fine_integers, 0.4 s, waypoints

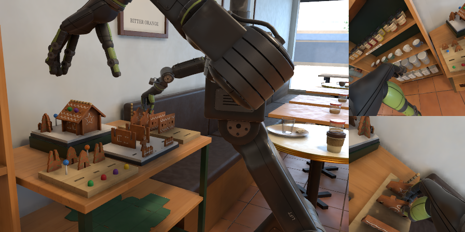R 460 -521 908, 0 1 -100, 93 -36 0, 4, tips 15 36 125, 24 55 125, 6 54 126, -10 40 62, -21 39 56. L 306 399 1188, 0 0 -100, -100 0 0, 96, tips 15 12 123, 21 -106 124, 4 -106 125, -13 -107 122, -28 -104 102. Base. Camera 11 958 1236, 20 -95 -22, -98 -21 2
46005,-52124,90819,-25841,-17786,-111,387,1531,3574,12450,2405,5476,12545,604,5446,12581,-954,4021,6240,-2066,3895,5632,30587,39876,118811,22212,-22204,-26,9600,1509,1199,12309,2108,-10566,12423,400,-10619,12530,-1252,-10690,12154,-2813,-10438,10222,0,0,0

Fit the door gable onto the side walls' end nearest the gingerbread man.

48136,-49072,96009,-25846,-17775,-135,0,1631,4561,12155,2319,5110,12406,564,4879,12309,-998,4120,5836,-2060,3954,5309,30542,39839,118840,22212,-22206,-19,9600,1509,1198,12309,2108,-10565,12424,400,-10619,12530,-1252,-10690,12154,-2813,-10437,10222,-20,-12,-1
